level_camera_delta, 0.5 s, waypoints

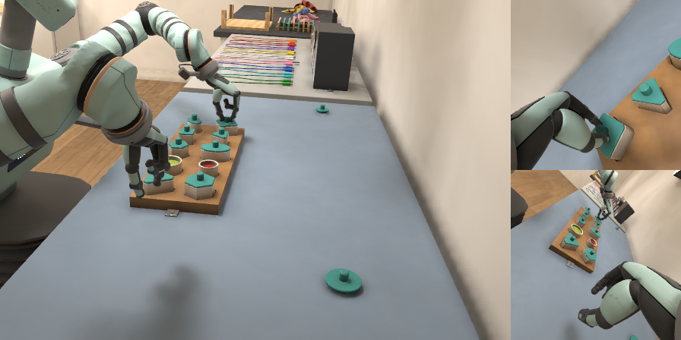R -142 322 623, 0 100 0, 43 0 90, 16, tips 12 19 104, 13 60 105, 6 36 62. L -55 398 1171, 1 100 -1, -100 1 7, 3, tips 13 -29 104, 13 -51 105, 5 -37 57. Base. Camera 463, 2 42 91, 100 -5 0

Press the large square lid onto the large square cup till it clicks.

R501500500500500500501t500500500i500501500m500500500 L500514500500500500497t500495499i500504499m500500500 B500500500
